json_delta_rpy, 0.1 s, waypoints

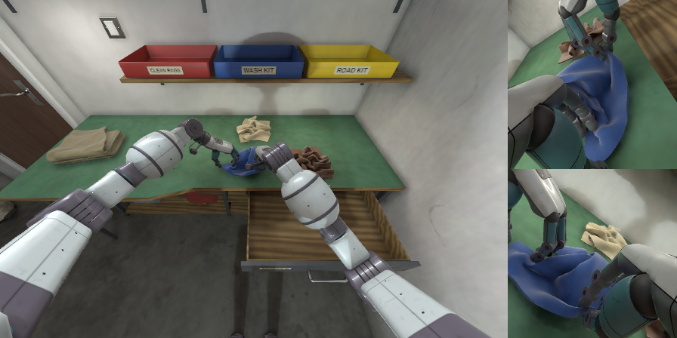R 720 -36 863, 13 3 -99, 98 14 13, 0, tips 24 51 151, 37 67 155, 6 67 152. L 781 141 825, 0 -3 -100, -24 97 -3, 47, tips 21 -24 153, 30 -91 154, 6 -92 155. Base. Head 0 49. Camera 181 0 1465, 66 0 -75, 0 -100 0

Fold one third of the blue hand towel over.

{"right": {"position": {"x": 0.7, "y": 0.0, "z": -0.6}, "rotation": {"roll": -0.5, "pitch": 0.4, "yaw": 0.1}, "grip": 0.01, "thumb": {"thumb_x": 1.6, "thumb_y": 26.5, "thumb_z": -12.7}, "index": {"index_x": -8.1, "index_y": -19.7, "index_z": -9.5}, "middle": {"middle_x": 0.0, "middle_y": -5.3, "middle_z": -2.8}}, "left": {"position": {"x": -0.2, "y": -0.2, "z": -4.2}, "rotation": {"roll": 0.1, "pitch": 0.0, "yaw": 0.2}, "thumb": {"thumb_x": 0.1, "thumb_y": -0.3, "thumb_z": 0.0}, "index": {"index_x": -1.0, "index_y": 0.1, "index_z": 1.0}, "middle": {"middle_x": 0.0, "middle_y": 0.4, "middle_z": 0.0}}, "base": {"forward": -0.4, "left": 0.1, "turn_left": 0.0}, "head": {"pan": 0.5, "tilt": -0.2}}
